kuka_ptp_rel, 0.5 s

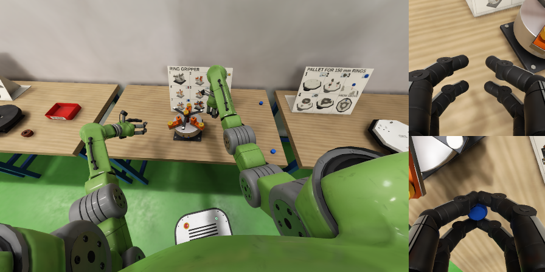R joints -1 30 39 41 55 -142 102, 638 -185 142, 1 0 -100, 70 -71 1, 0, tips 19 -3 146, 18 6 146, -18 4 146, -18 -5 146. L joints 20 -16 97 9 67 -77 44, 641 229 141, 61 -46 -64, -60 -80 0, 19, tips 18 18 147, 18 -18 147, -18 -18 147, -18 18 146. Torso joints 757. Base. Camera 104 -14 742, 55 -12 -83, -21 -98 0

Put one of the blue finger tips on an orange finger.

R: PTP_REL {A1 -10.01, A2 1.85, A3 8.59, A4 -7.72, A5 4.11, A6 -5.63, A7 14.32}
R: SET_index({index_x 0.0, index_y 0.0, index_z 1.0})
R: SET_middle({middle_x 0.0, middle_y 0.9, middle_z 0.9})
R: SET_ring({ring_x 0.0, ring_y -1.4, ring_z 1.5})
L: PTP_REL {A1 0.01, A2 -0.26, A3 -1.68, A4 2.86, A5 0.00, A6 -0.82, A7 1.00}
L: GRIP(19.9)
